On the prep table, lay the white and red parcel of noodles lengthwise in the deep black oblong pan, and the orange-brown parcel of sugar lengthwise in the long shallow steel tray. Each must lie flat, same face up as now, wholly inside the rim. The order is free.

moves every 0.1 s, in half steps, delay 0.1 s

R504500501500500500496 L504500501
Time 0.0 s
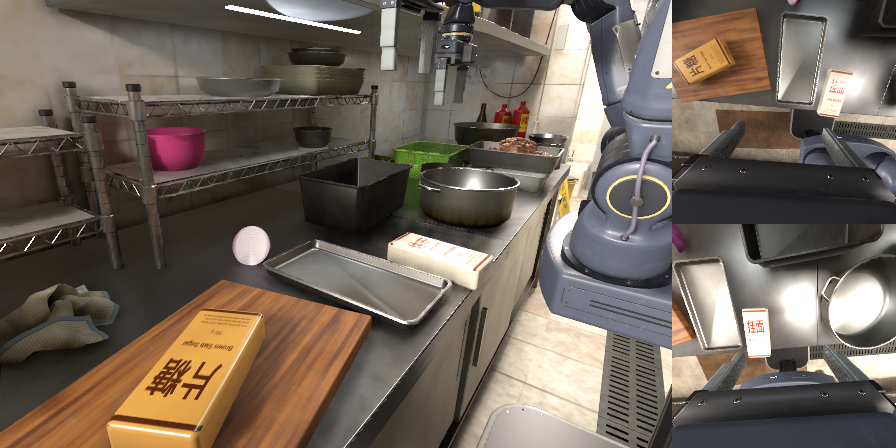C521 R565512484500600500559500581110e645453488 L526497402500600500559500581110e594451362

R503504508503500503500 L508510505
R501512519505498509488 L516524515501500502500
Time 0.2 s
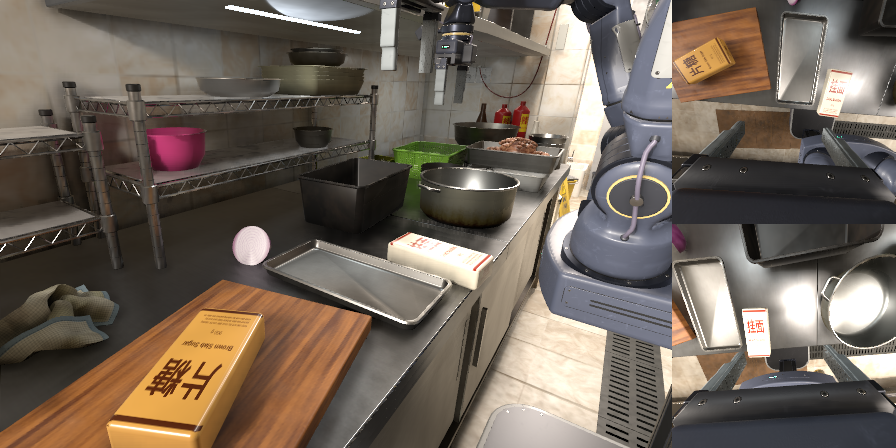C521 R565512485500600500559500581110e645453488 L526497402500600500559500581110e594451362

R500522536509498514500 L529542528504502505500
R501528555516498520479 L540562541505502507500
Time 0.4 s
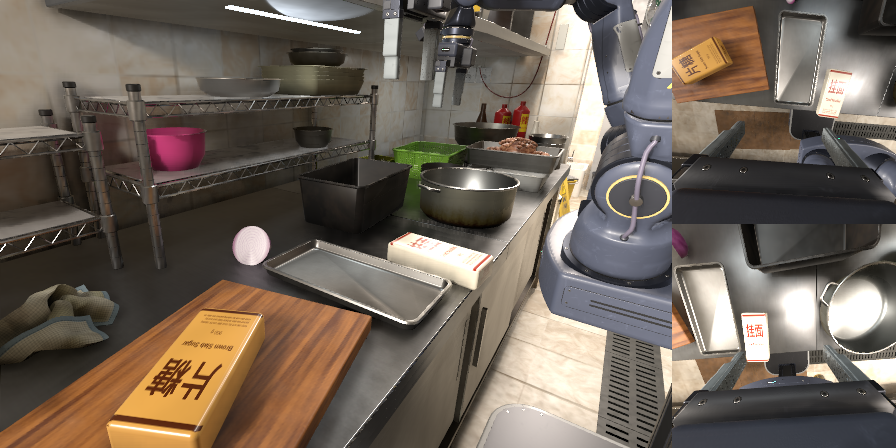C521 R565514487496600503558500581108e647453489 L528501404499600501559500581110e595451361

R500534564520496525500 L545574547505502507500
R498538569522496526491 L548580550505502507500
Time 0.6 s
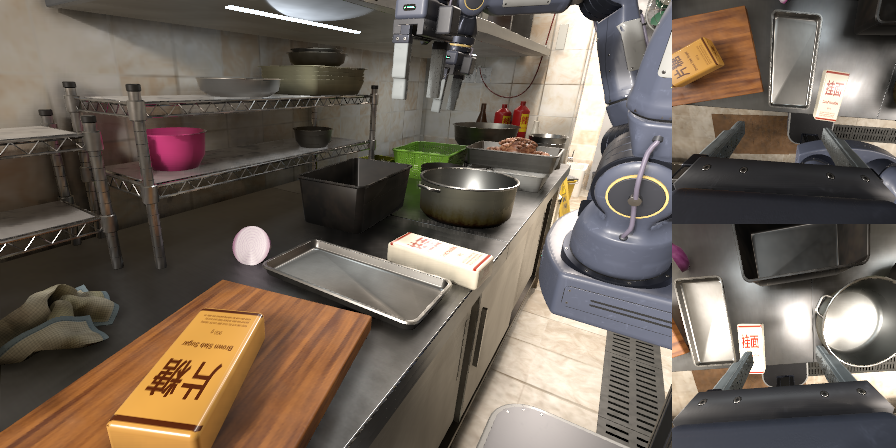C521 R564517494488599510557499582089e650452490 L532508409497600502560500580110e598451359

R496538572522496526500 L549582552507502506500
R498538575523496528491 L550584554507502508500
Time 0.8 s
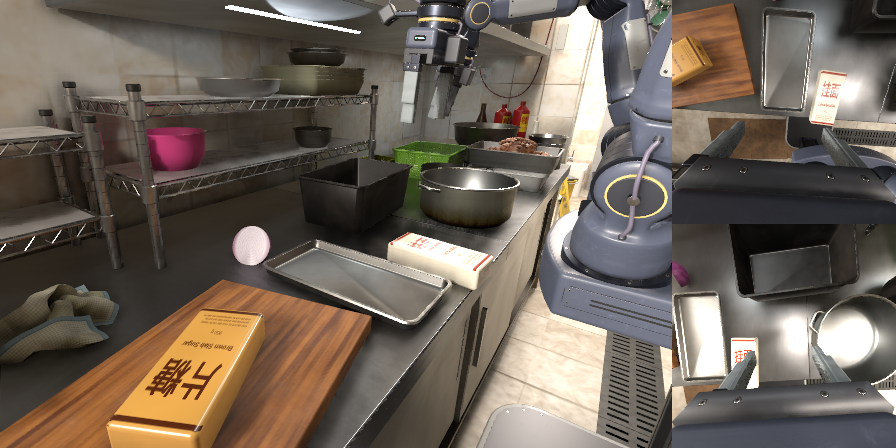C521 R563521502478596518556498583080e654451491 L537517415494600504560500580110e599451358

R497536573523496528500 L550584554507502508500
R496534572523496528491 L551580552507502506500
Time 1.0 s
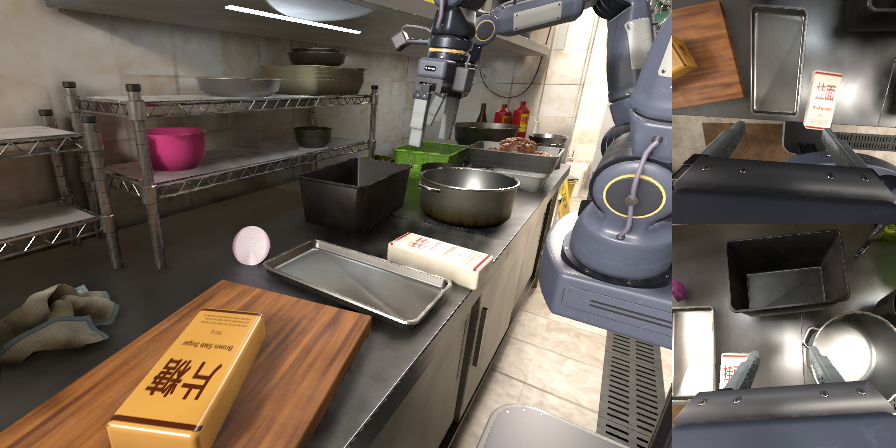C521 R563525508470593523555497583070e658451492 L541525419492600506561500580110e599451358

R497536573523496528500 L551584552507502506500
R499534573521496528492 L549584552507502508500
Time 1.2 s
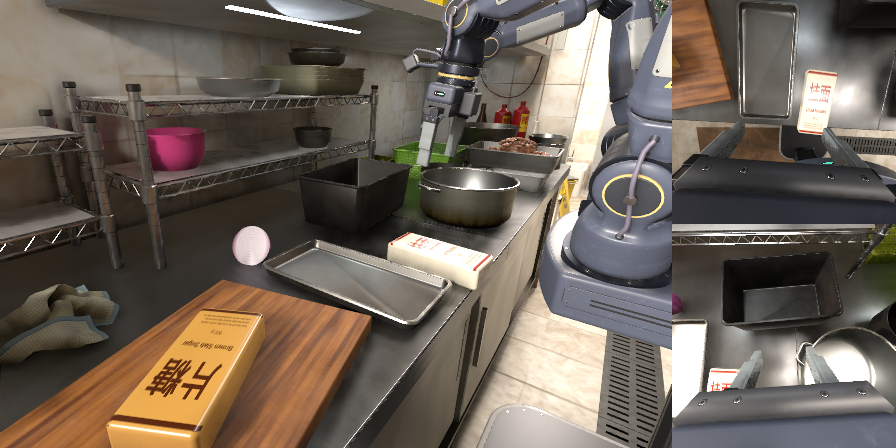C521 R562529518458585532554495584061e660451492 L547536426489599508561500579110e598451359

R499532568521496528500 L549582552507502508500
R500530564520496527500 L548578550505504507500
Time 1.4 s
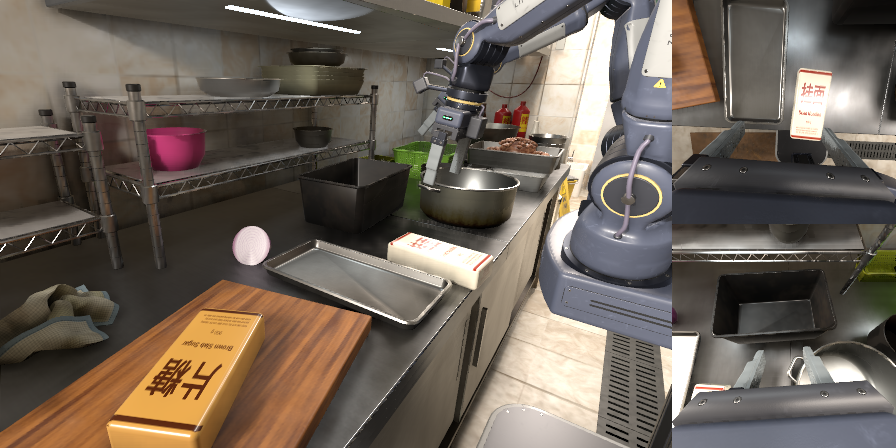C521 R561533526449577538553494584053e661451492 L552545432486598511562500579110e595451362

R500526551518498521496 L546580549505502507500
R500520536512498515500 L542582551507502506500
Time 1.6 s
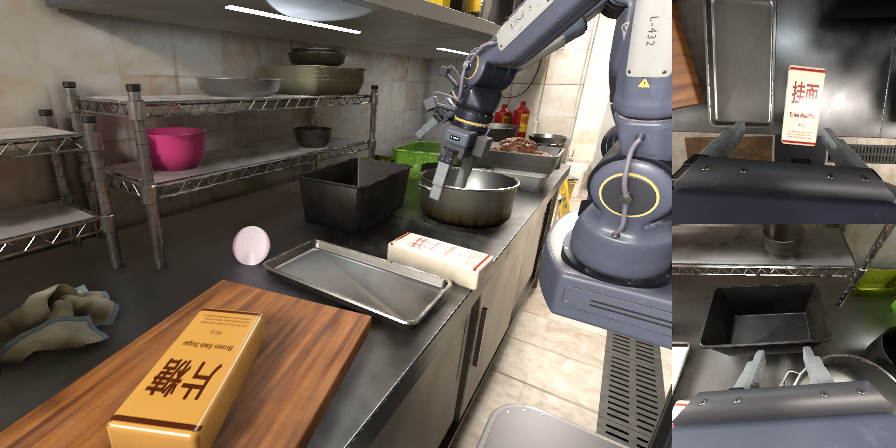C521 R561535531443571542553493585053e660451491 L556552436484598512563500578110e590451367

R501512521507498508500 L535586545507502506500
L522586537
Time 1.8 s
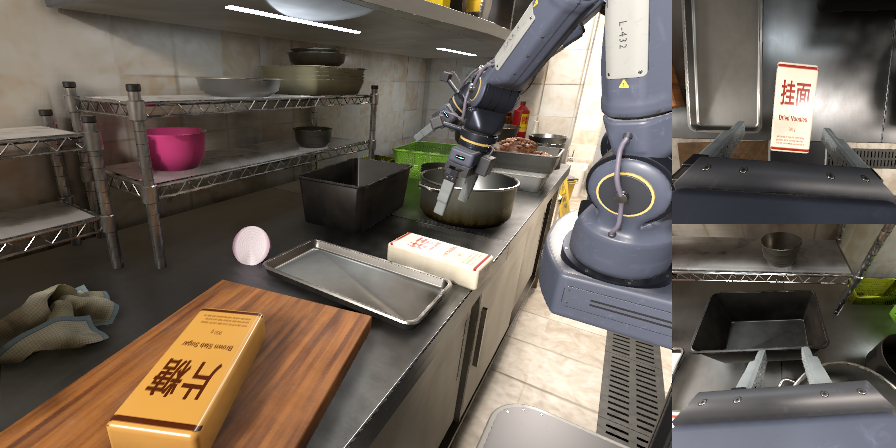C521 R561538536438565544552492585049e656450489 L562563443482597515563500578110e584451376

L510580526503502501500
L499560515
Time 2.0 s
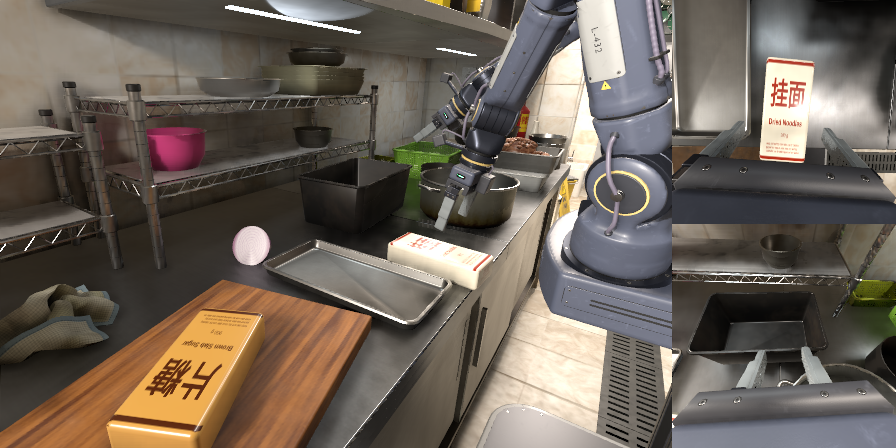C521 R561538537438564545552491585049e656450489 L563573447481597516564500577110e579453387

L496536508501500502500
L499514503
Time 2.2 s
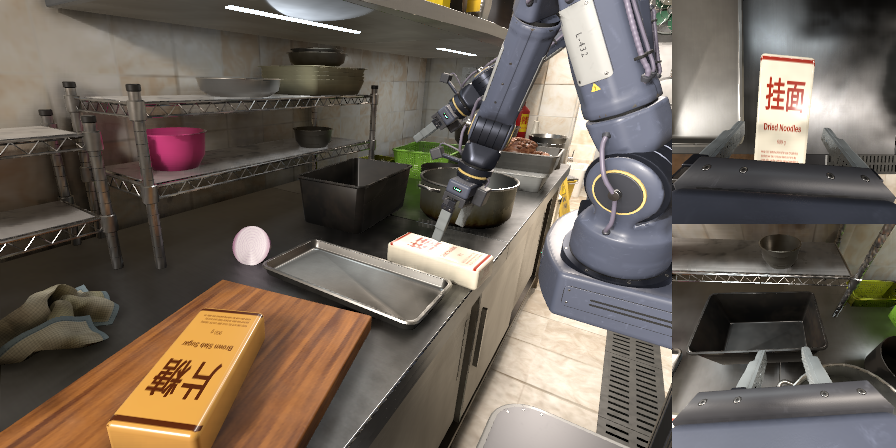C521 R561538537438564545552491585049e656450489 L563579448481597516564500577110e576455396

hold
hold
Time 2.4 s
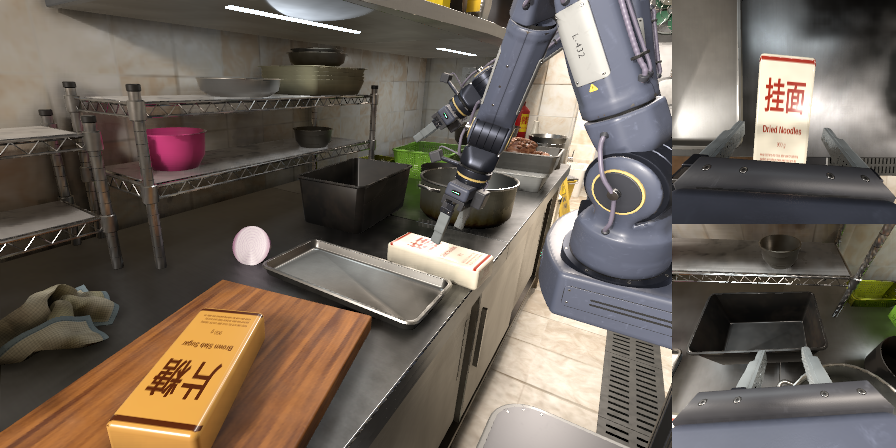C521 R561538537438564545552491585049e656450489 L563580449480597516564500577110e576455398

hold
L502502499
R506504500
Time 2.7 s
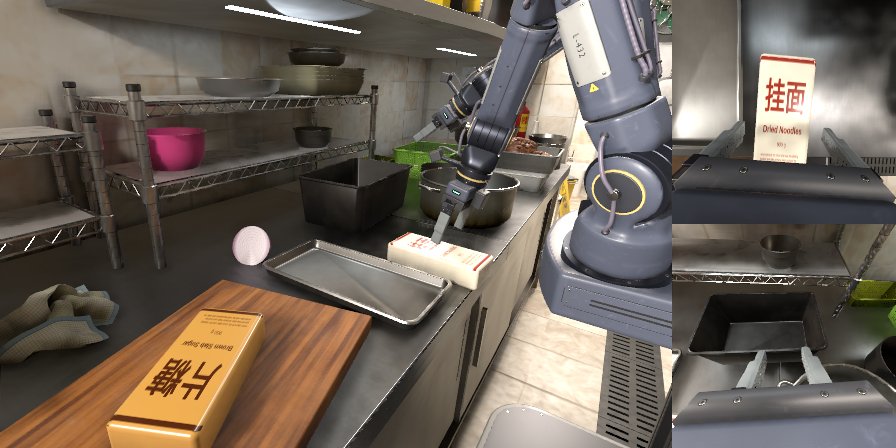C521 R561538537438564545552491585049e656450489 L563580449480597516564500577110e576455398

L504502501
hold
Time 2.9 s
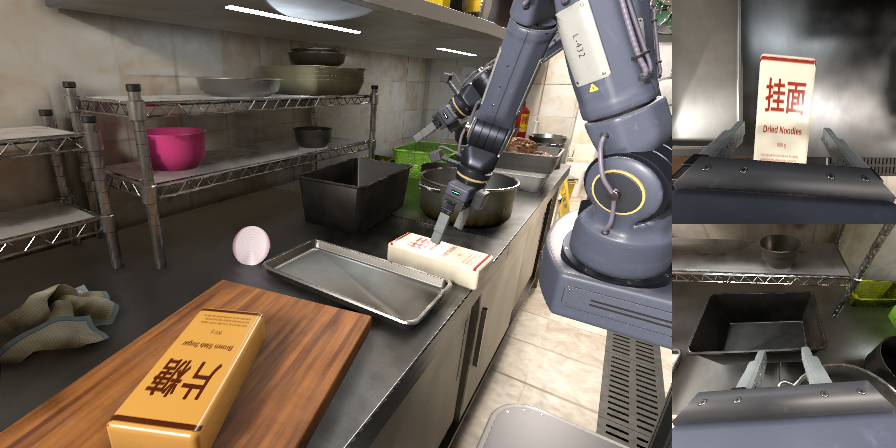C521 R561538537438564545552491585049e656450489 L563580449480597516564500577110e576455398

hold
hold
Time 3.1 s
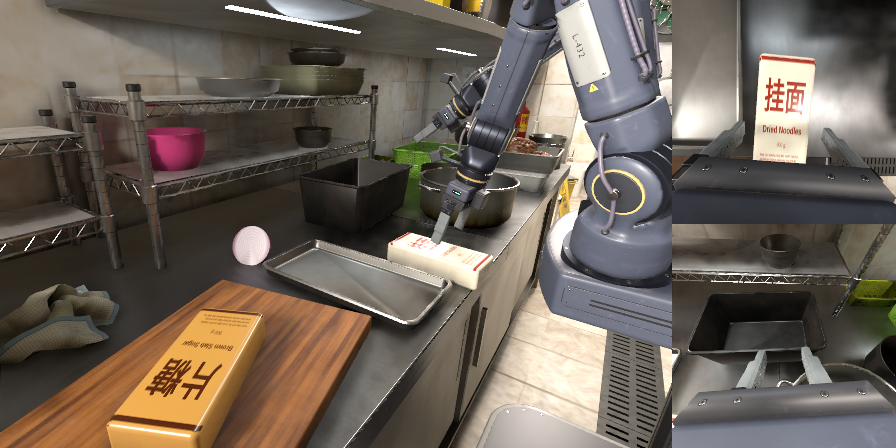C521 R561538537438564545552491585049e656450489 L563580449480597516564500577110e576455399

L500514500
L497530503
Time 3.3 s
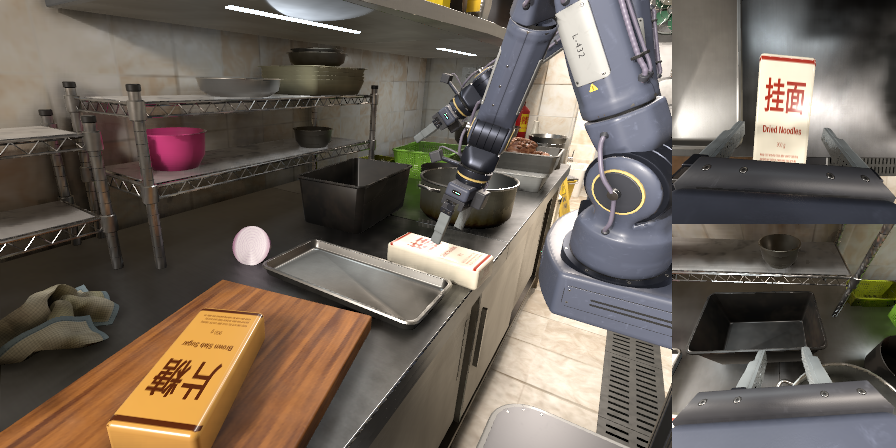C521 R561538537438564545552491585049e656450489 L563580449480597516564500577110e576455399

L495544508
L493554509
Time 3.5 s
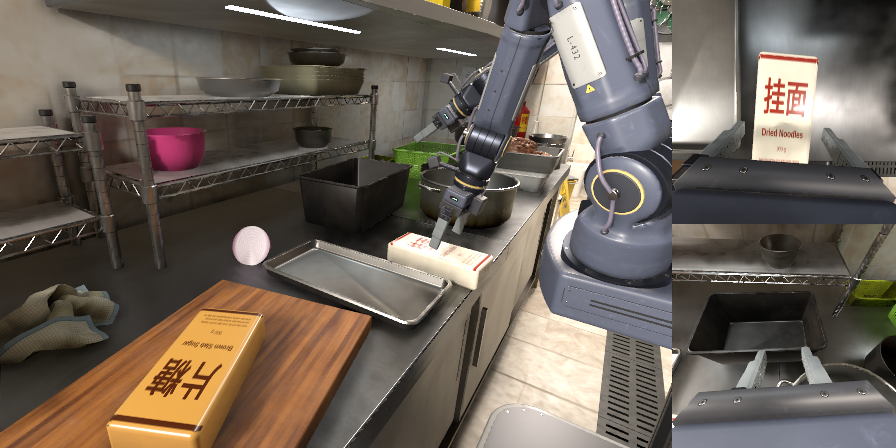C521 R561538537438564545552491585049e656450489 L562584449480597516564500577110e575456402

L493558509
L495558508e487540575
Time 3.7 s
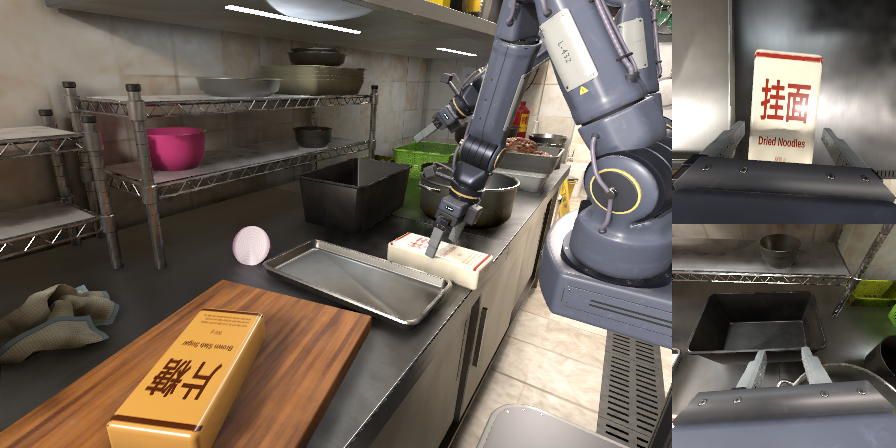C521 R561538537438564545552491585049e656450489 L561590450480597516564500577110e575459410

L494546507e473540548
L494536502e465536526
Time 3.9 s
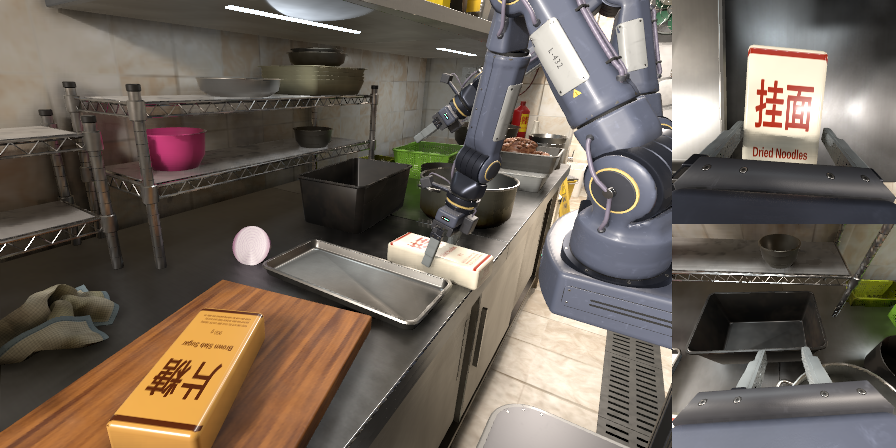C521 R561538537438564545552491585049e656450489 L560595452480597516564500577110e574463419

L500520500e475522513
Le491512510
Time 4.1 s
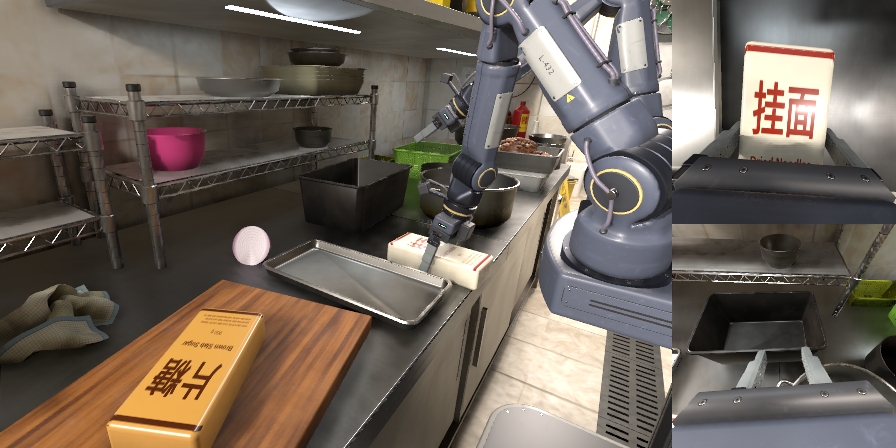C521 R561538537438564545552491585049e656450489 L559599452480597516564500577110e571466421

hold
L504502499500500500473
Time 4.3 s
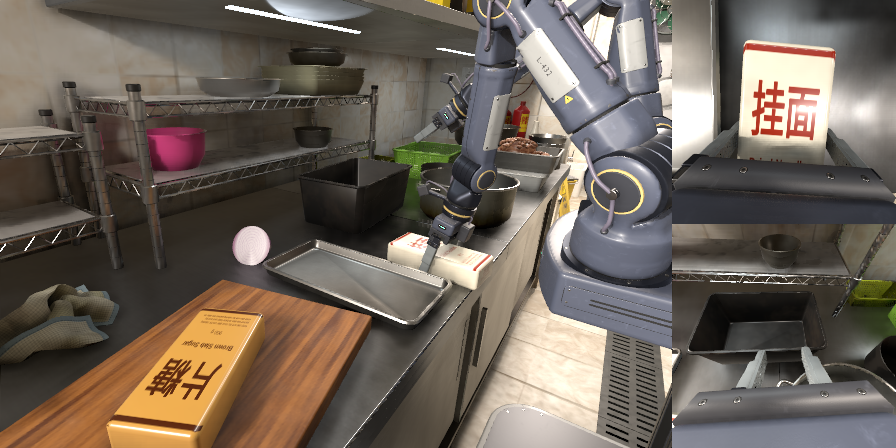C521 R561538537438564545552491585049e656450489 L559599452480597516564500577110e570467421

R504502499
hold
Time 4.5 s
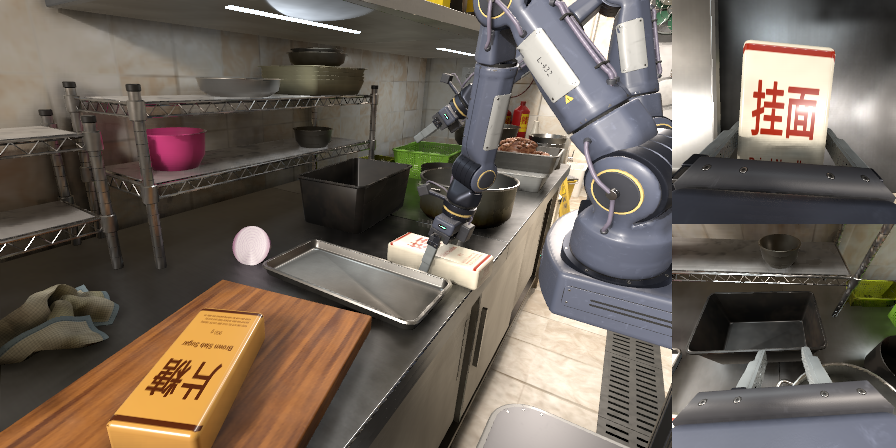C521 R561538537438564545552491585049e656450489 L559599452480597516564500577110e570467421

hold
hold
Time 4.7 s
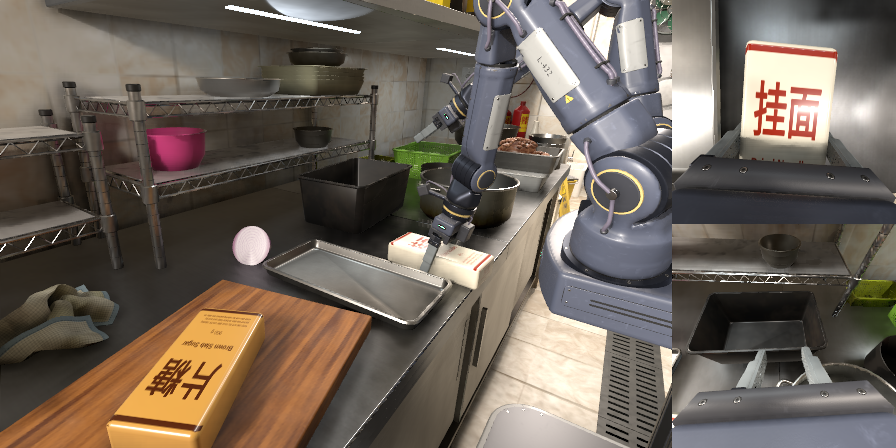C521 R561539537438564545552491585049e656450489 L559599452480597516564500577100e570467421

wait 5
L505504496
hold
hold
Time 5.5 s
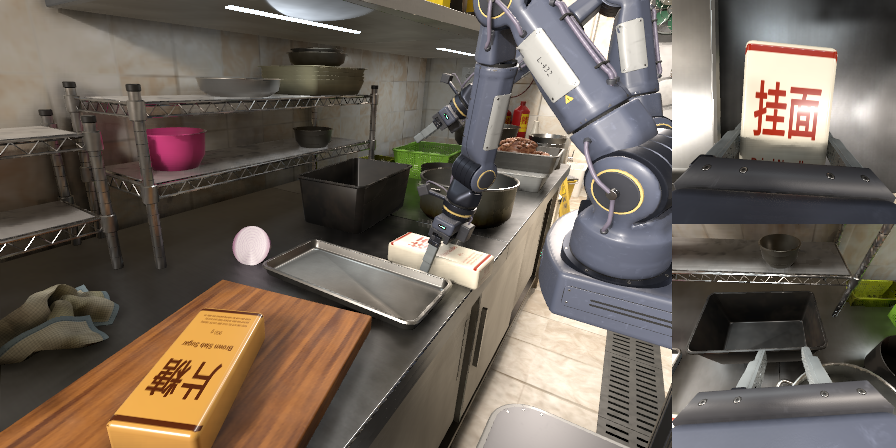C521 R561538537438564545552491585049e656450489 L559599452480597516564500577100e570467421

hold
L500486494
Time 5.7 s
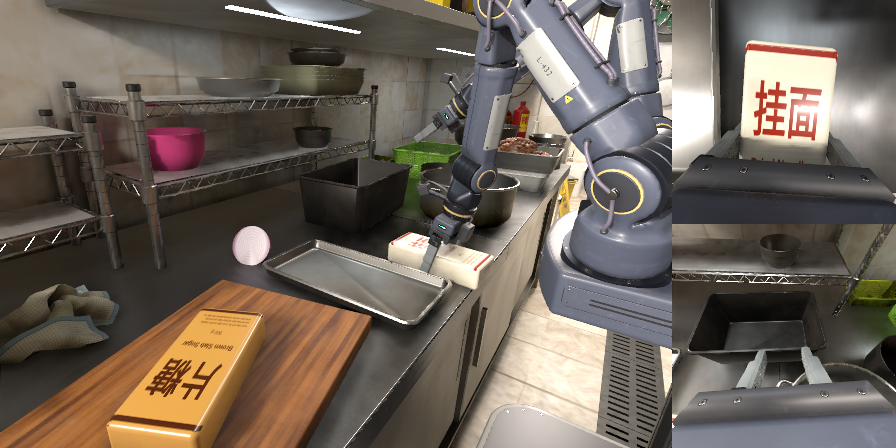C521 R561538537438564545552491585049e656450489 L559599452480597516564500577100e570467421

L495466491e531474486
L492446495503502501500e511468449
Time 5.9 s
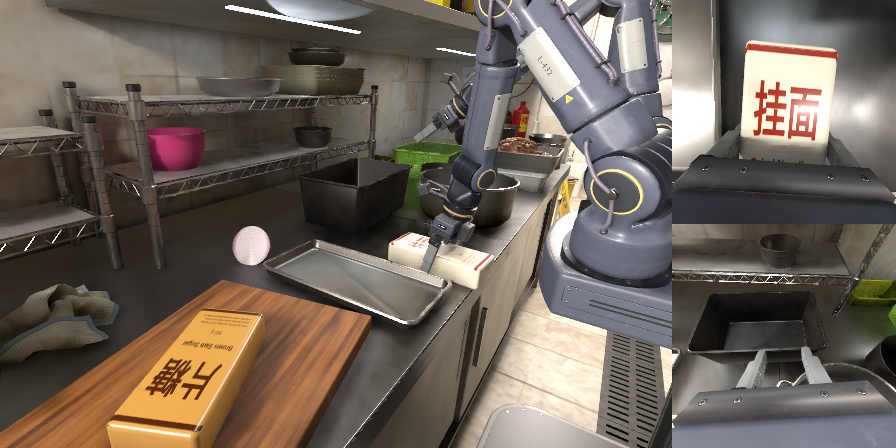C521 R561539537438564545552491585049e656450489 L559598452481597516564500577100e571466421

L491430493e485474414
L485424488501504502500e477480396
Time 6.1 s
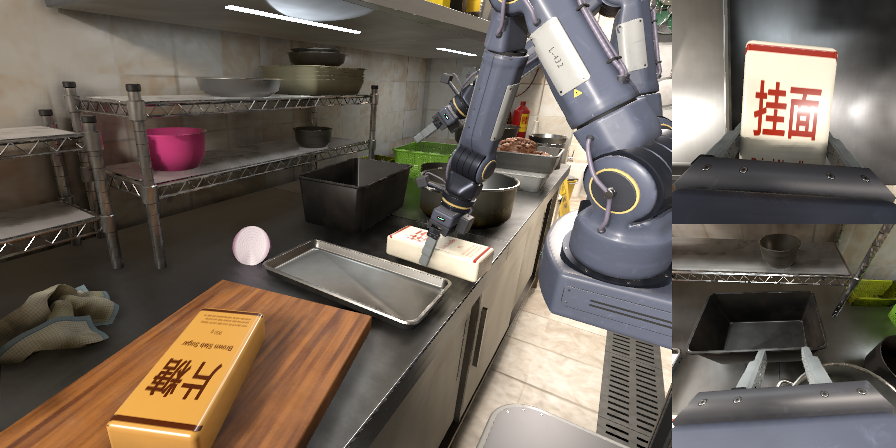C521 R561539537438564545552491585049e656450489 L557593451481597517564500577100e574462415

L472420482500512500500e476488383
L458418477500522500500e485496382
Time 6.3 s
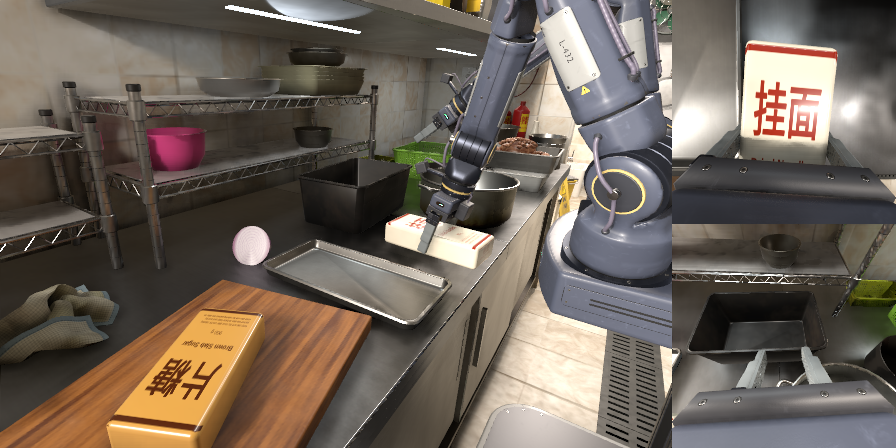C521 R561538537438564545552491585049e656450489 L555584450480597517565500576100e572458403

L448430474500530500500
R501502497 L444450474501534502500
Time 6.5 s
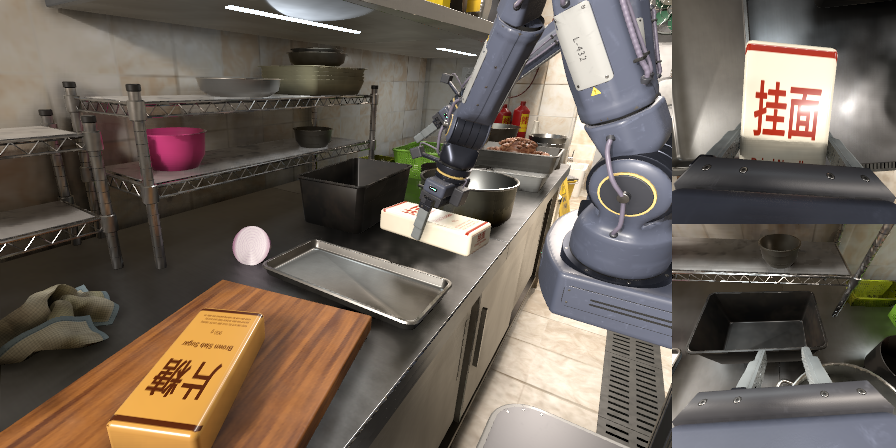C521 R561539537438564545552491585049e656450489 L551576448482597518571500570100e571456389

R487506488 L442462474501536502500
R470510475 L444468476501536502500
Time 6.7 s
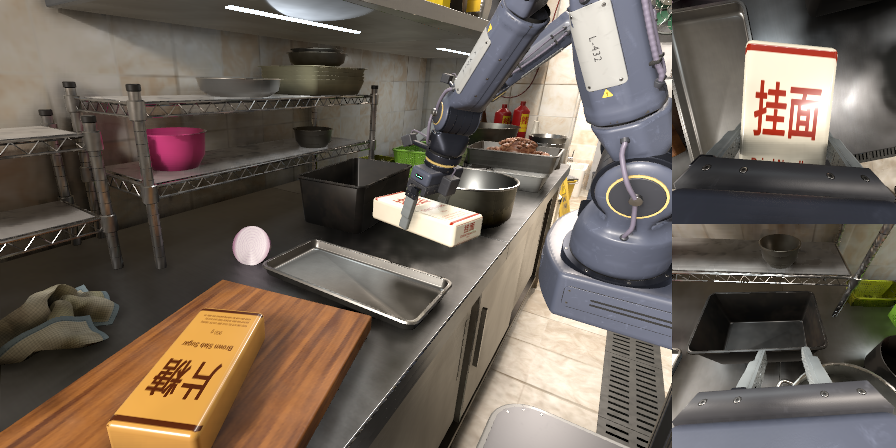C521 R561538536438564545552491585049e656450489 L545570444485597520580500560100e571457380

R449514459 L445470473501538502500
R432518448 L448472474501538502500
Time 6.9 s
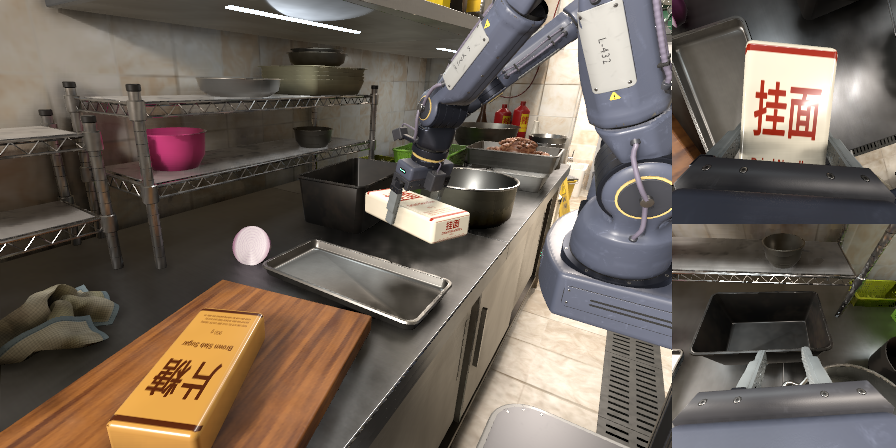C521 R557540534438564545552491585049e652451488 L538567442488597523588500548100e571458375

R423522441 L448472474501536502500
R420522438 L448472474500536500500
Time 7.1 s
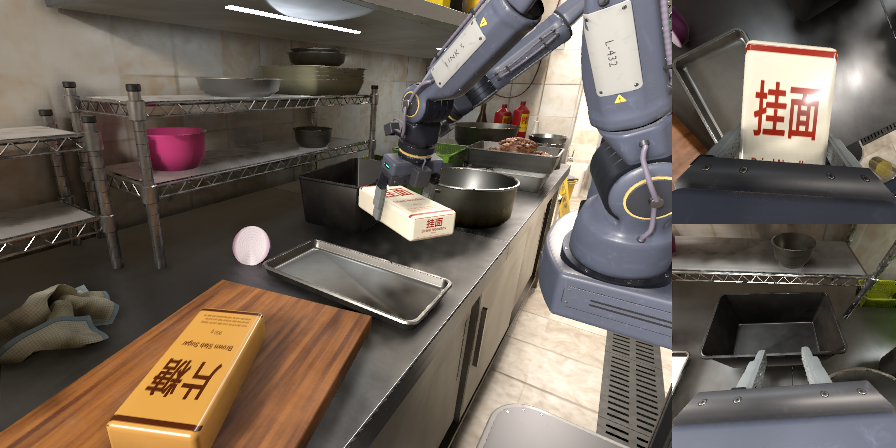C521 R552541530438564545552491585049e645452486 L534565439491597524592500538100e570459371

R420520438 L448472474500536500500
R422520439 L448470474501536502500
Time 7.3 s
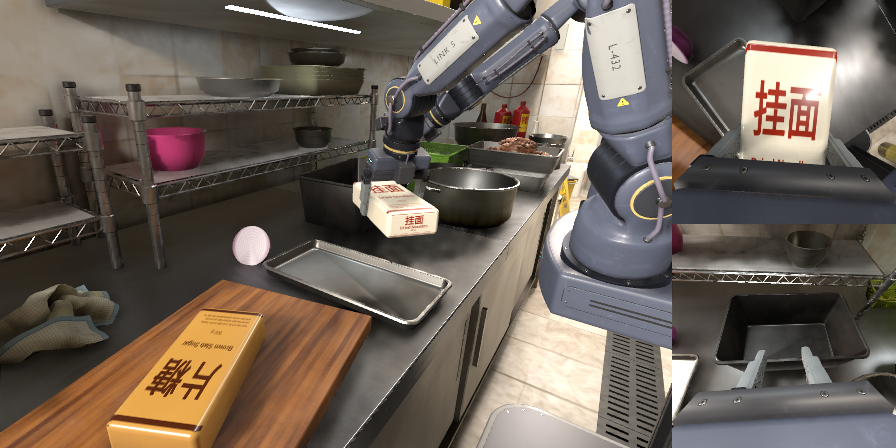C521 R542543523438564545552491585049e637455483 L527563437494597525597499525100e568460368

R419522436 L450470474499536503500
R418524438 L455474476499534503500
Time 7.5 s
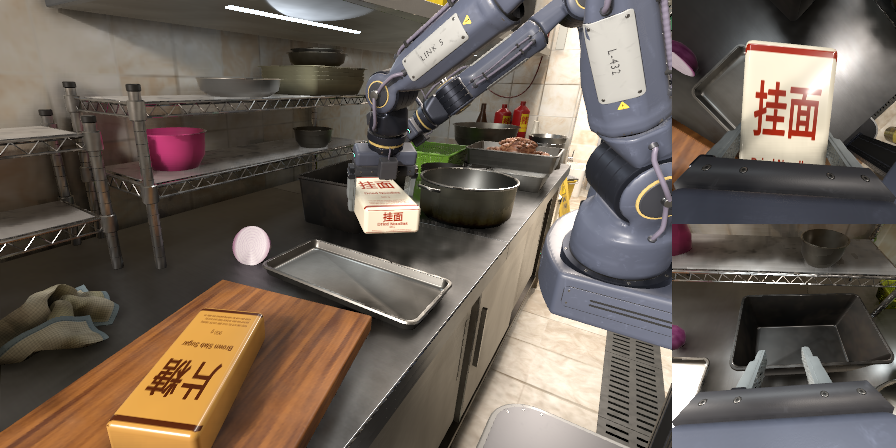C521 R531546515438564545552491585049e629458480 L520559433499596526600499507100e566462366

R422530450 L465480481501524502500
R431534462 L479484489500514500500
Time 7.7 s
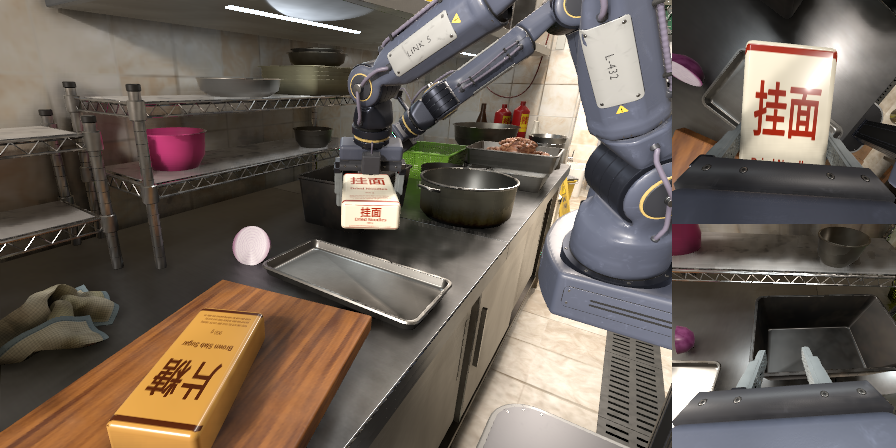C521 R521549507438564545553491585049e622463477 L514557430502597526600500494100e564464365

R449534476 L492488495500508500500
R469526490
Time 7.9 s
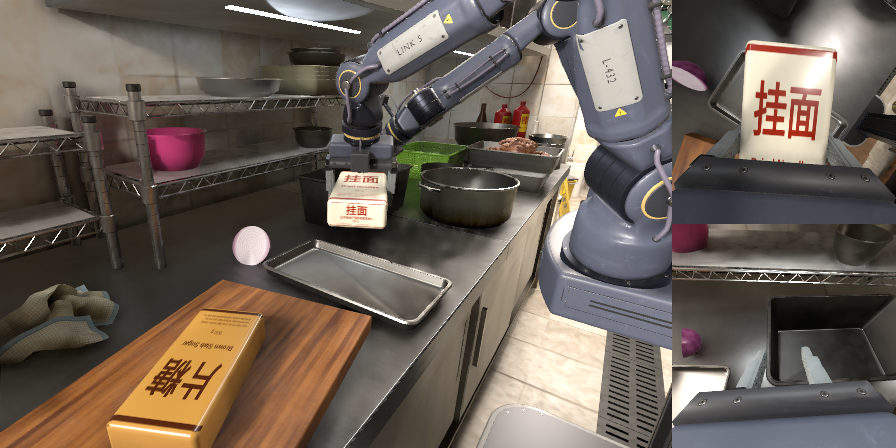C521 R513552503438565545553491585049e614468475 L511556429504597526599499488100e563465364

R489514498
R500504500
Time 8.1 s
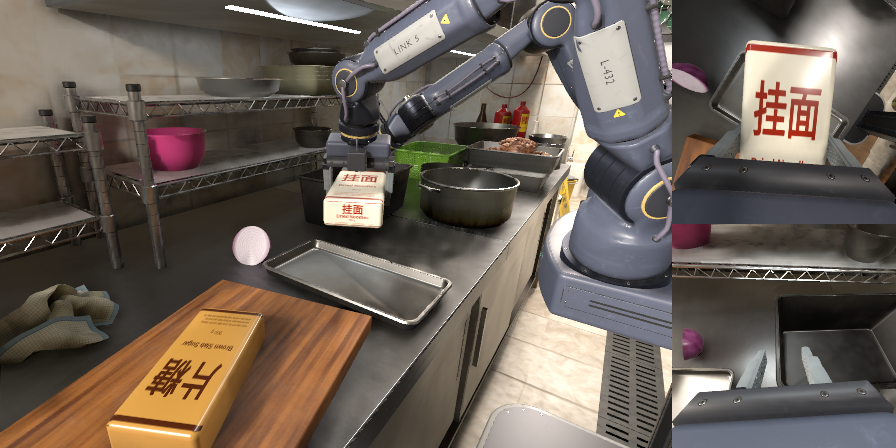C521 R508556502438565545553491585049e611472474 L511555429504597526599499486100e563465364

hold
hold
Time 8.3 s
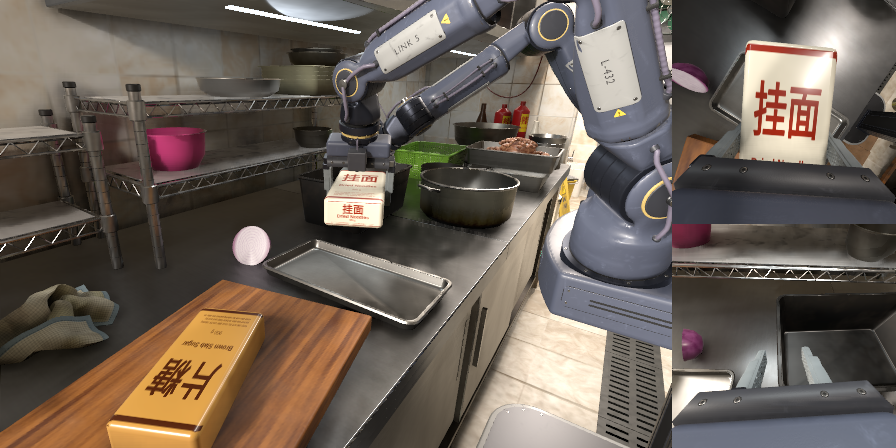C521 R508556502438564545552491585049e610473474 L511555429504597526599500486100e563465364

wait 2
R504498501 L503494501
R504496501 L503492503
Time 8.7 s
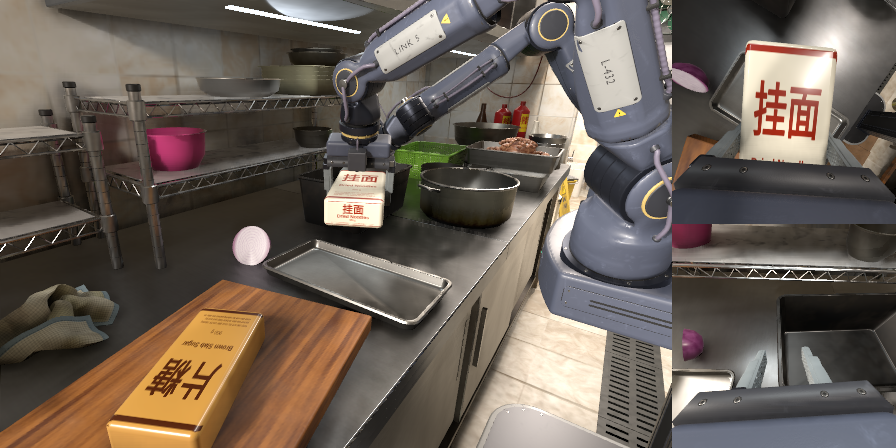C521 R508556502438564545552491585049e610473474 L511555429504597526599500486100e563465364

hold
hold
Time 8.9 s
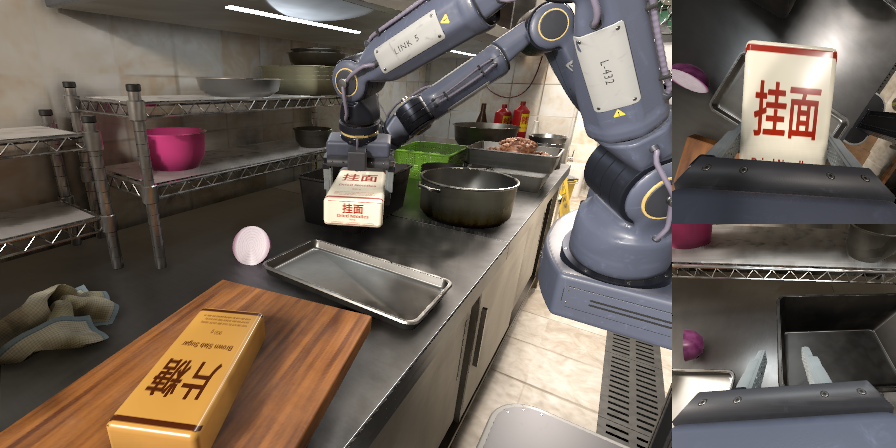C521 R508556502438564545552491585049e610472474 L511555429504597526599500486100e562465364

hold
R499518504501500502497
R493538509501500502492
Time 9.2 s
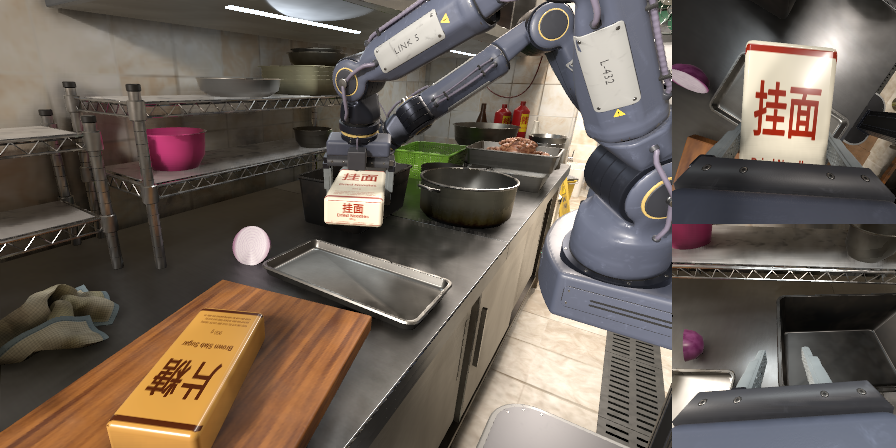C521 R508556502438564545552491585049e610472474 L511555429504597526599500486100e563465364

R487554511
R487560516500500500489
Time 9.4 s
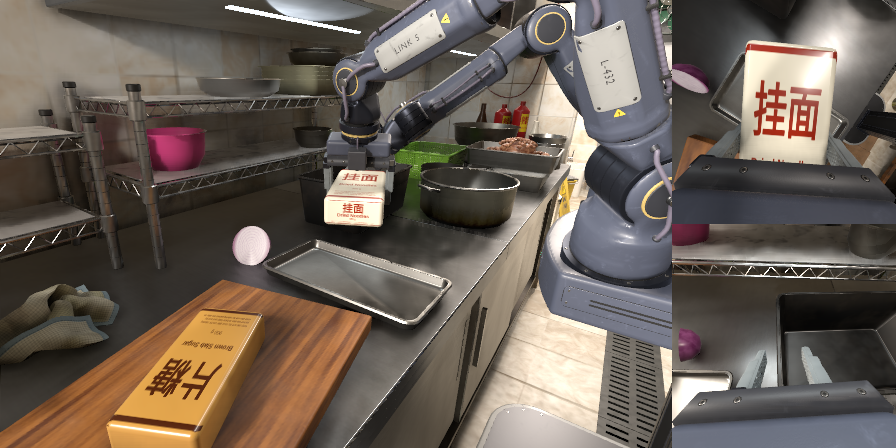C521 R507560502438564545552491585049e608475473 L511555429504597526599500486100e563465364

R488556513
R491542510
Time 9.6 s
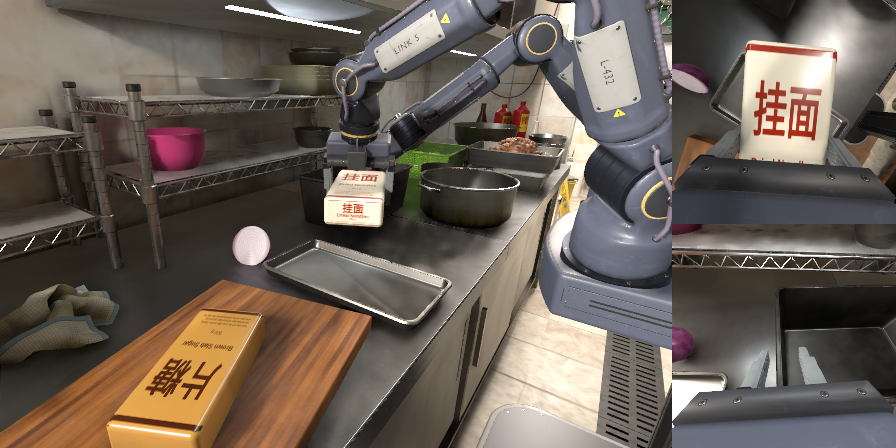C521 R504567504438564545552491585038e604480472 L511555429504597526599500486100e563465364

R498524505
hold
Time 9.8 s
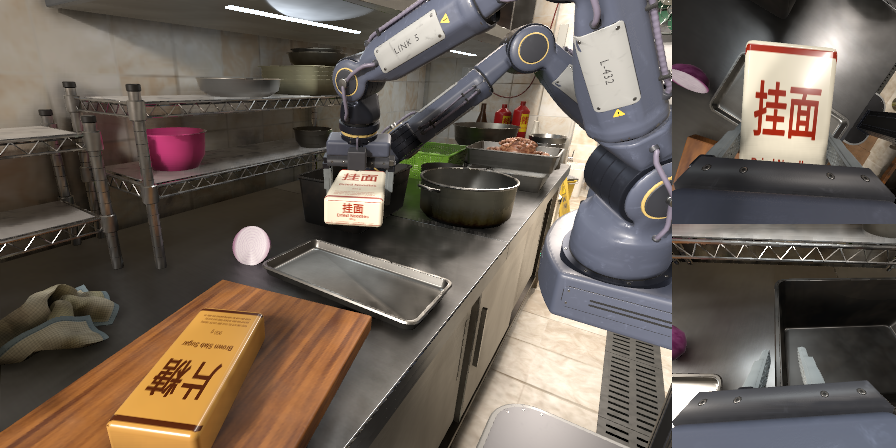C521 R503571505438564545552491585038e601483472 L511555429504597526599500486100e563465364

R504498501
R504498501500500500461
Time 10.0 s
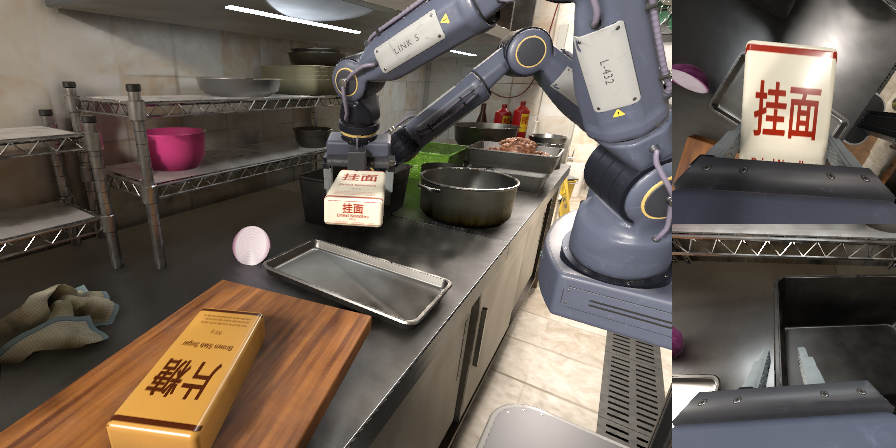C521 R503572506438564545552491585038e601484472 L511555429504597526599500486100e563465364

R504500501
hold
